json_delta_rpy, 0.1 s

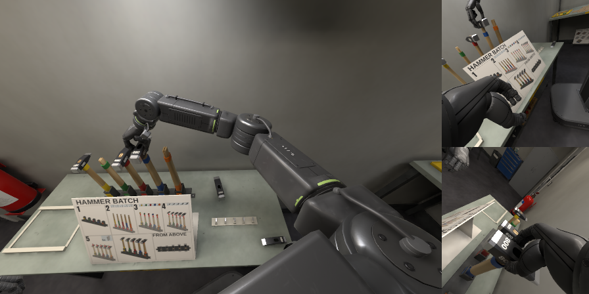R 606 72 374, 3 -1 -100, 44 90 1, 27, tips 11 20 104, 20 59 106, 5 60 106, -8 36 47, -18 35 43. L 342 444 236, -34 -18 -92, -57 82 4, 23, tips 13 -21 105, 20 -58 105, 5 -57 105, -8 -34 55, -18 -33 49. Base. Head -25 44. Camera 130 -32 761, 65 -31 -70, -43 -90 0

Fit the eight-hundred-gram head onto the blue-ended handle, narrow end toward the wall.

{"right": {"position": {"x": -0.3, "y": 0.1, "z": -2.1}, "grip": 0.15}}
